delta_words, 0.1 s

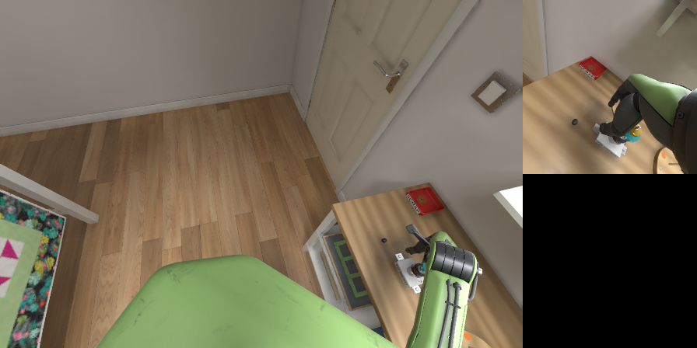R 471 665 141, -4 100 8, 91 0 41, 24, tips 15 19 124, 15 74 125, 6 43 74, -10 40 66. Base. Camera 789, 0 86 51, 100 0 0

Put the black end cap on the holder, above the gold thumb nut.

R left 15 down 21 away 28 tipnear 1 ccw 8 close 7t500505500i499495500m500500500r500500500 B500500500
